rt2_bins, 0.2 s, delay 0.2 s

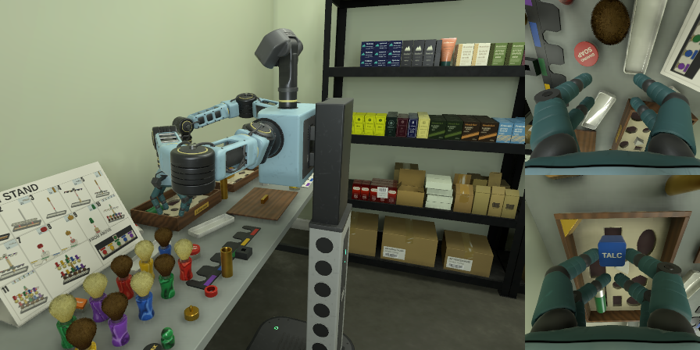R 505 -49 111, 0 0 -100, -100 2 0, 28, tips 19 -22 131, 19 22 131, -19 10 128, -19 -10 128. L 318 303 141, -1 -1 -100, 99 16 -1, 52, tips 19 34 131, 19 -34 131, -19 -34 131, -19 34 131. Base. Camera -301 1102 553, 36 -88 -30, -93 -37 -1

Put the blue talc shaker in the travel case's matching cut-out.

0 127 128 119 128 128 128 225 128 128 128 128 128 128 128 128 128 128 128 128 131 140 128 128 128 128 136 128 128 128 128 128 128 128 128 128 128 128 128 128 128 128
